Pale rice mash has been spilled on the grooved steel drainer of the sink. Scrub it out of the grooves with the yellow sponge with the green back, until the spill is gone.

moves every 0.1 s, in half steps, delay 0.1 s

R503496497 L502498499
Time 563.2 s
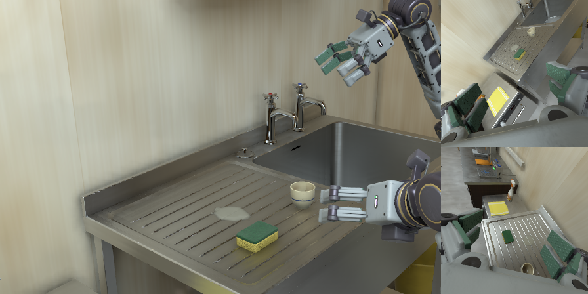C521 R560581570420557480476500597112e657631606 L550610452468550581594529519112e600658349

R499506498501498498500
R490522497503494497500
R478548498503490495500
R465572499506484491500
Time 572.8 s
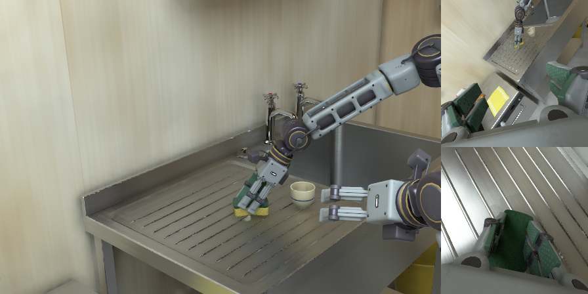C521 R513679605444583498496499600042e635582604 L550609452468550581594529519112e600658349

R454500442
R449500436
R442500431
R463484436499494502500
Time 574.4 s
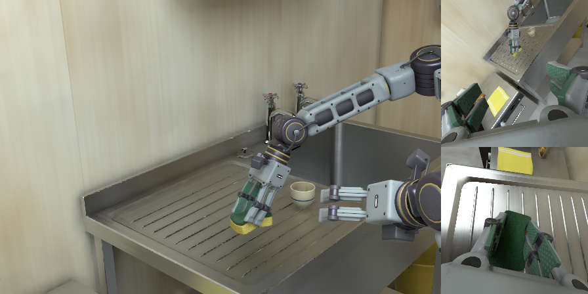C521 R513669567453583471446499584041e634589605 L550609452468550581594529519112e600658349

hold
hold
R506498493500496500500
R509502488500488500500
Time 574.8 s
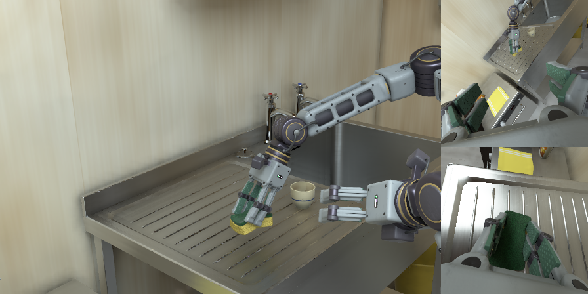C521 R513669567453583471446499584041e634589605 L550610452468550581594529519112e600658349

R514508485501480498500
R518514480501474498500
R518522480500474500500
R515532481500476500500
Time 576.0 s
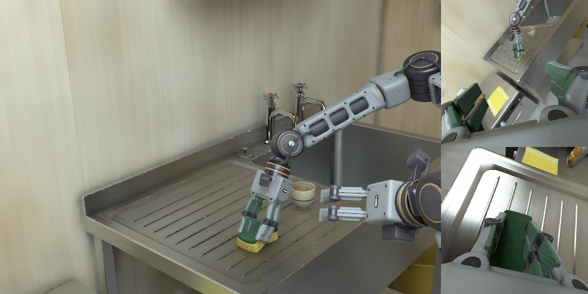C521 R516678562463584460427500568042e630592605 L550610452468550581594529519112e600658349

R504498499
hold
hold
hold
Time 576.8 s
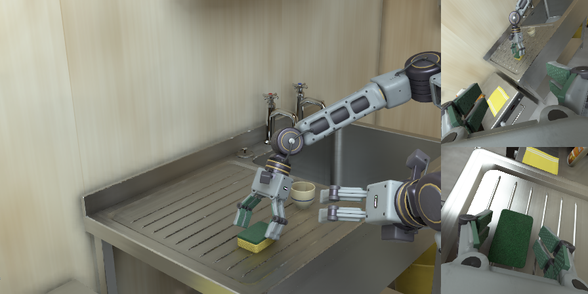C521 R517677562464584460427501568087e631593605 L550610452468550581594529519112e600658349

R531432525502500501500e549572517
R533422530502500501511
R537418533
R535420530501500498508
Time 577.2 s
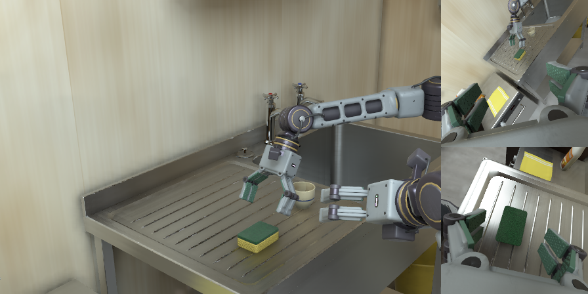C521 R523662569462584460427499568108e643609609 L550609452468550581594529519112e600657349

R529438524501500498500
R519460513
R509480505
hold
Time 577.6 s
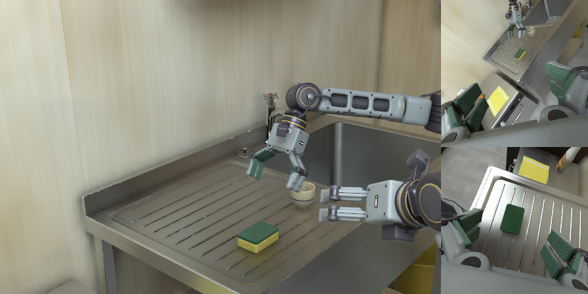C521 R528651573463584460427500568112e648620608 L550610452468550581594529519112e600658349

hold
hold
hold
hold
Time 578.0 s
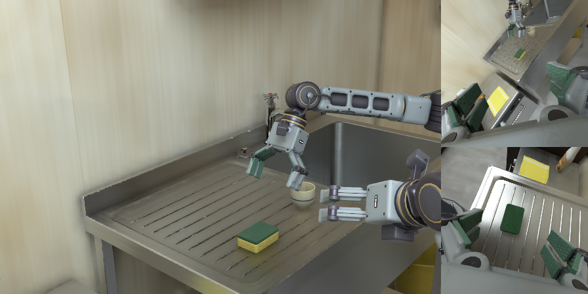C521 R528651574463584460427500568112e648619608 L550610452468550581594529519112e600658349

hold
hold
hold
hold
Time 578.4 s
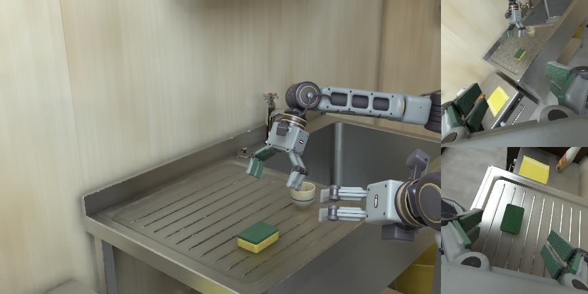C521 R528651574463584460427500568112e648619608 L550610452468550581594529519112e600658349

hold
hold
hold
hold
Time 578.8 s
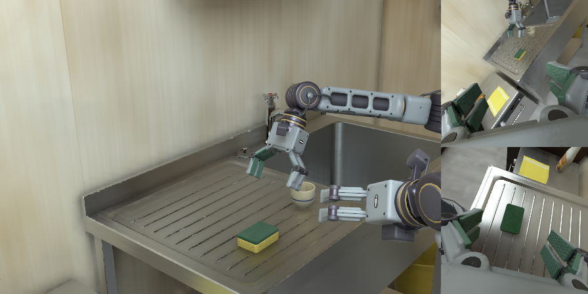C521 R528651574463584460427500568112e648619608 L550610452468550581594529519112e600658349

hold
hold
hold
hold
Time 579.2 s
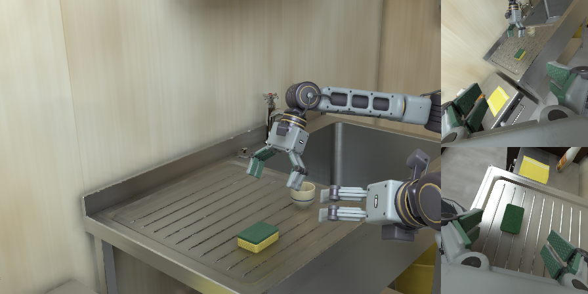C521 R528651574463584460427500568112e648619608 L550610452468550581594529519112e600658349

done
